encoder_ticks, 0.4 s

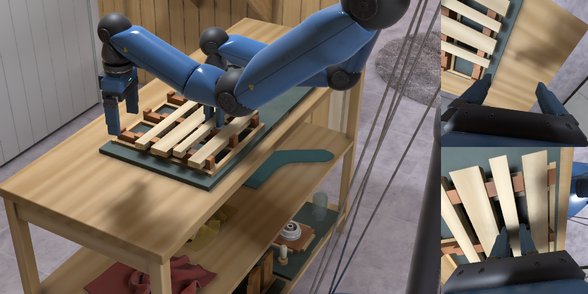R joints -7 9 97 0 -106 -69, 486 -166 66, 0 0 -100, -97 24 0, 23. L joints -15 40 69 0 -109 15, 634 70 177, 0 0 -100, 0 100 0, 94. Torso joints 745. Base. Camera -2 1337 999, 25 -80 -54, -96 -30 -1
1969,2148,3156,2050,844,1260,23,1880,2500,2833,2048,811,2216,94,745,0,0,2048

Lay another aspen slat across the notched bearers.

1970,2144,3141,2050,863,1260,0,1880,2500,2833,2048,811,2216,94,745,0,0,2048
